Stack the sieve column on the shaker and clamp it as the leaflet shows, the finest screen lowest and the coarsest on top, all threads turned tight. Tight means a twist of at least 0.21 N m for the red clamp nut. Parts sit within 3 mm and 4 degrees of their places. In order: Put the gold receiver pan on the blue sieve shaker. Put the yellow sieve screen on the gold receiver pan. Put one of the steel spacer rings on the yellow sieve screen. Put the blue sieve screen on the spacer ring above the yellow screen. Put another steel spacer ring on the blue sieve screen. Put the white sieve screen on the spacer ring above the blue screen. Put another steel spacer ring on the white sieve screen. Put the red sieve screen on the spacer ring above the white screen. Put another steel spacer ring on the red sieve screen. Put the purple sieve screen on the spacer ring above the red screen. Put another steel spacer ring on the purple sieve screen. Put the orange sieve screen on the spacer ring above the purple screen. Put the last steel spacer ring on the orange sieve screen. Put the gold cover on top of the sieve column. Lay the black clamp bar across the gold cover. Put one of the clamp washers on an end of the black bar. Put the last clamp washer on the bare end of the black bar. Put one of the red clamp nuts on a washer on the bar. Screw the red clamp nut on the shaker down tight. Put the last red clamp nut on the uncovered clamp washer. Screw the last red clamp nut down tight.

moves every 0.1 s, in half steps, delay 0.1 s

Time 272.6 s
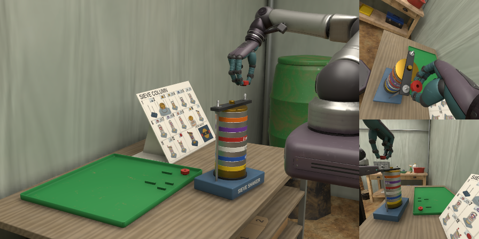C513 R551552614501600494418498443023t515525624i524563625m506563625r490543556l478541551e636511577

R506522485504500502500
R505524484505500504500
R505524486505500504500
R503520490504500502500
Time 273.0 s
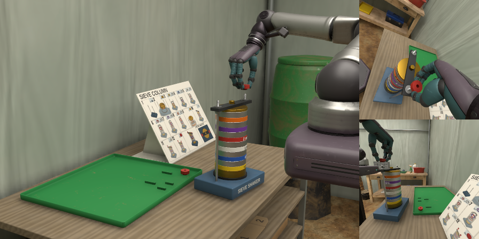C513 R552555612500600496418498443023t515525624i524563625m506563625r490543556l478541551e638512576

R501516494
R499512496
hold
hold
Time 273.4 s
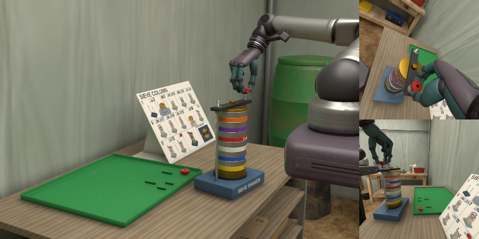C513 R552558611499600497418498443023t515525624i524563625m506563625r490543556l478541551e640513575

hold
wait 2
R500502497
R500504497
R502510496
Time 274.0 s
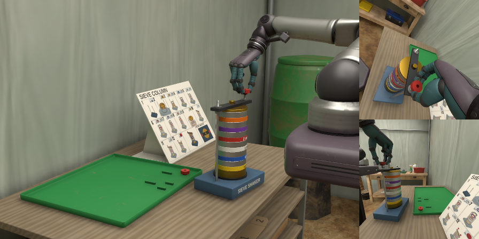C513 R552559611499600497418498443023t515525624i524563625m506563625r490543556l478541551e640513575

R502512496503500500500
R503514498504500499500
R503514498504504499500
R502510499504522499500e522502486
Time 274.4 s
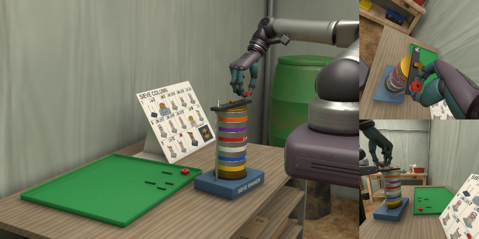C513 R552561611499600499418499443023t515525624i524563625m506563625r490543556l478541551e640514575

R500506497502548499500
R503500498502586499500
R503500498502616499500
R503500498500636500500
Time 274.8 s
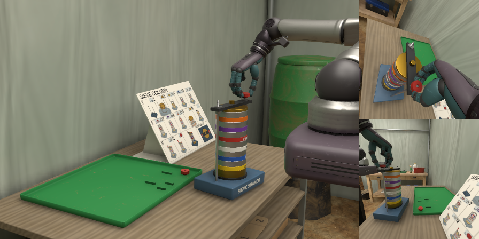C513 R552562612501600500403501477023t514525624i524563625m506564625r490543556l478541551e647508567

R502500496501642502500e500340383
R502500496501636502500
R501502494501624502500
R501502494501612502500
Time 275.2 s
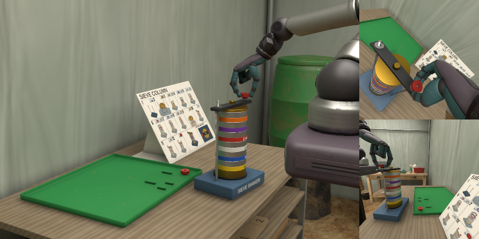C513 R552562612501600499413501549023t513525624i524563625m506564625r490543556l478541551e643482550

R501502494501604502500
R502502496500598500500e302370401
R504500495500594500500e314408414
R504500495502592499500e341440431
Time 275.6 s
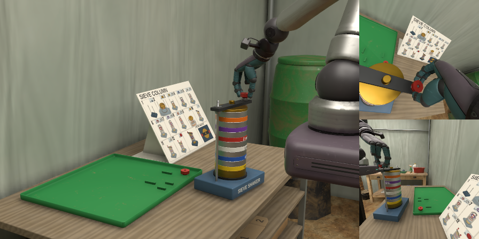C513 R552562612500600499446501584023t512526624i524563625m506564625r490543556l478541551e622462538

R504498495503592500500
R502498496503592500500t506516496i498486495
R501498494502604499500
R502498496502620499500e444510539
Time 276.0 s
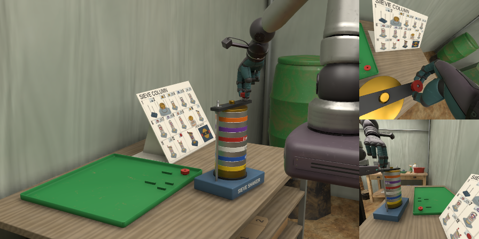C513 R552562612499600499492501600023t513526624i524564625m506565626r490543556l478541551e600455529

R499498496502636499500
R499498496502646499500
R499498496500650497500
R498500494500650497500
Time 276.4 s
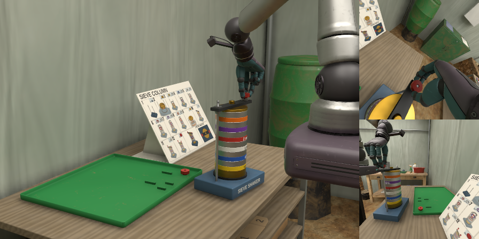C513 R553562612498600500561501579023t514526624i524563625m506564625r490543556l478541551e591457536

R496500495498650497500
R496498495498650497500
R496498495499636498500e455558576
R496498495499614498500
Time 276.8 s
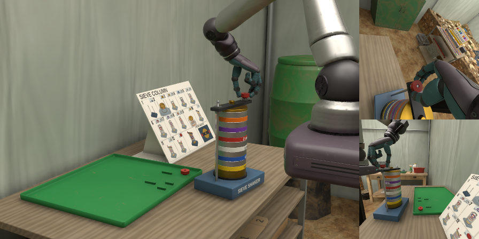C513 R553562612499600501600501501023t514525624i524563625m506564626r490543556l478541551e579467553

R498498497497580500500t506516496
R498498497
hold
hold
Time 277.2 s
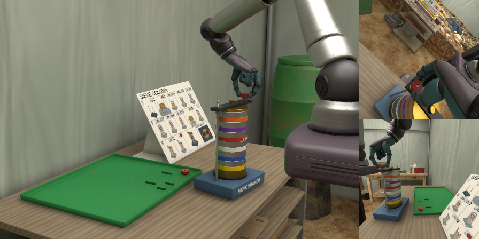C513 R553562611500600500595500468023t515525624i524563625m506564625r490543556l478541551e577471558

hold
hold
R496498498500478500500t503511498i498490497m500497499
R496498498500452500500t501503500i499497500m500499500
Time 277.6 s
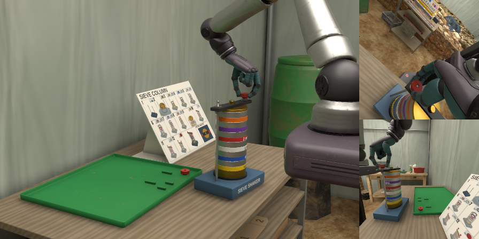C513 R553562611500600500594500467023t515525624i524563625m506564625r490543556l478541551e577471558

R498498497501416502500t500499500i500501500m500501500e517466460
R499498498501386502500t499497500i500503500m500504500
R499498498501366502500t499494499i500505499m500506499
R499498498500356500500i500507499m500508499r500499502l500499501e553446418
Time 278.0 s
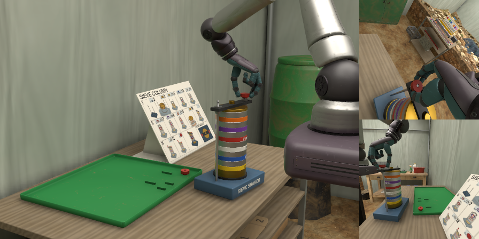C513 R552562612499600500598501520031t515522624i524568626m506568626r490543556l478541551e581465550

R499498496502354499500t500499500m500506500r500498506l500498505
R499498496502354499500i500502500m500502500r500498504l500499504
R501498494502354499500r500498506l501499506
R501498494502356499500r500499505e557468420
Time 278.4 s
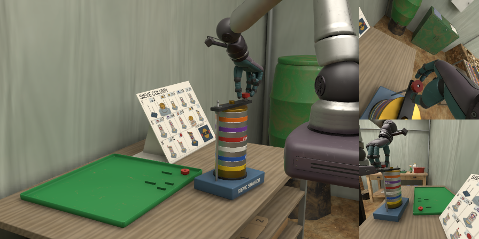C513 R552562612499600500562501579038t515521624i524573625m506573625r490541560l478540555e588459540

R502498496502370499500r500499505l501499504
R502498496501384502500r500500502l500500502
R500498497501398502500r500500501l500500501
R502498499501406502500e583510511
